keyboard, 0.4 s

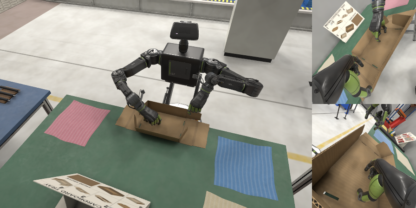R -39 1002 773, 2 100 -1, 95 -2 -31, 40, tips 13 10 118, 15 87 121, 6 44 74, -10 40 66, -22 39 59. L 219 914 794, 0 100 0, 71 -1 71, 44, tips 15 -7 120, 15 -87 121, 6 -43 74, -10 -40 66, -22 -39 60. Base. Camera 1014, -1 73 68, 100 2 0

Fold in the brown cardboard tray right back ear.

R> x2 thumb 1 -1 0 index 0 1 0 L> f11
